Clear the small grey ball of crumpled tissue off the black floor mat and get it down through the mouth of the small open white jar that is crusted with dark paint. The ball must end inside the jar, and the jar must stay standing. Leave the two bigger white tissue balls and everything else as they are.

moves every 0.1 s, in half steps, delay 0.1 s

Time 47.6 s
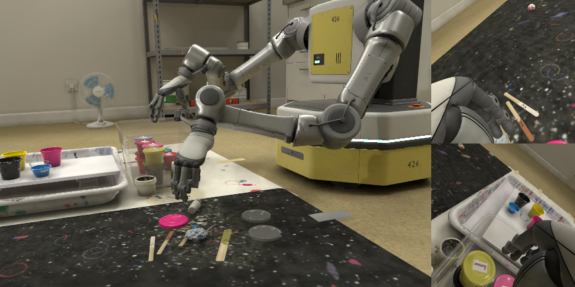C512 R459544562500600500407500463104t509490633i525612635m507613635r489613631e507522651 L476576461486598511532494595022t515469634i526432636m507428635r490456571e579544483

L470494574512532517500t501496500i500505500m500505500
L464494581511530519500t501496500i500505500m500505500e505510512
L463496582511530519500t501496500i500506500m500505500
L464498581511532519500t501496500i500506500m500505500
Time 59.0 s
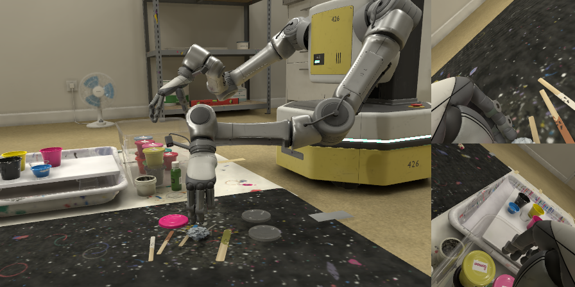C512 R459544562500600500407500463104t509490633i525612635m507613635r489613631e507522651 L486588445500600500498500600006t516464634i526442636m507441636r490457571e573539481

Lt500499500i499494500m500495500
L499498502t499503500i500489501m500490500
L500500504497502501500t499507500i500487500m500487500
L500502504496504500500t498510500i500489500m500488500
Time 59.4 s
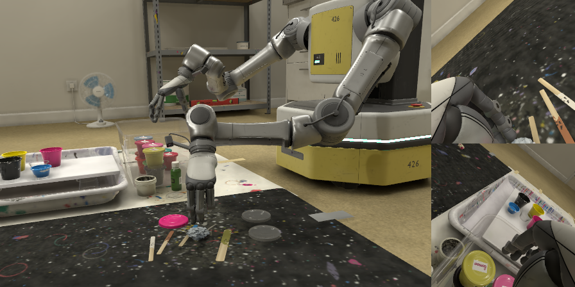C512 R459544562500600500407500463104t509490633i525612635m507613635r489613631e507522651 L485588445500600500498500600010t516463634i526437636m507437635r490457571e573539481

L500504504496504500500t498511500i500489500m500489500
L500504504496502500500t498511500i500489500m500490500
L500506504t498510500i500489500m500490500
L501510503497502501500t498510500i500490500m500489500
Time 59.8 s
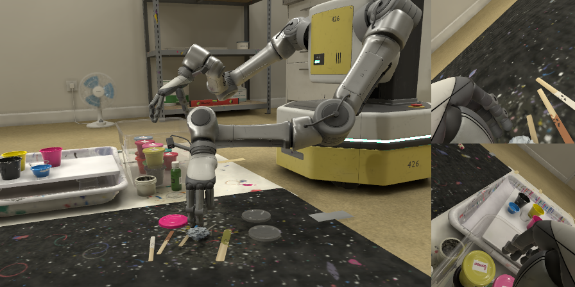C512 R459544562500600500407500463104t509490633i525612635m507613635r489613631e507522651 L485589446500600497500503600034t514474634i525424635m507424635r490457571e574540482

L501516503t499508500i500492500m500492500
L501524503
L499526502500500500500
L500524500
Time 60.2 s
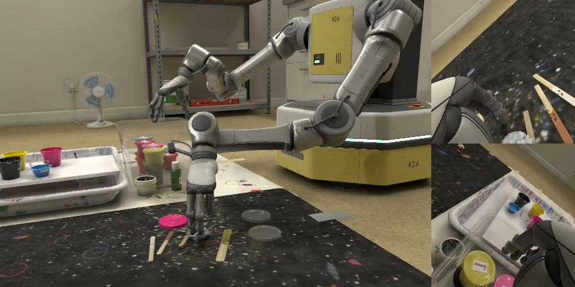C512 R459544562500600500407500463104t509490633i525612635m507613635r489613631e507522651 L485593447500600496501504600055t513485634i525413635m507413635r490457571e574541483

L500518500
L500510500
hold
hold
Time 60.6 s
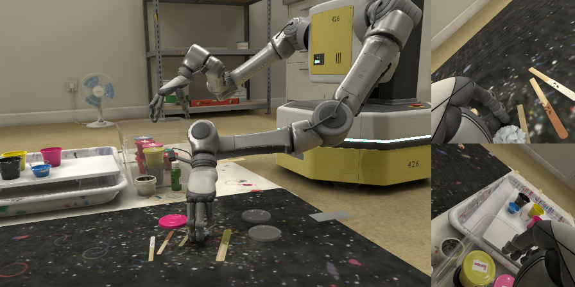C512 R459544562500600500407500463104t509490633i525612635m507613635r489613631e507522651 L485597447500600496501504600056t513485634i525413635m507413635r490457571e574541484

Lt501497500i500502500m500502500
L500498500502500501500t501494500i500505500m500505500
Li500505500
Lt501495500i500505500m500505500
Lt501496500i500505500m500505500
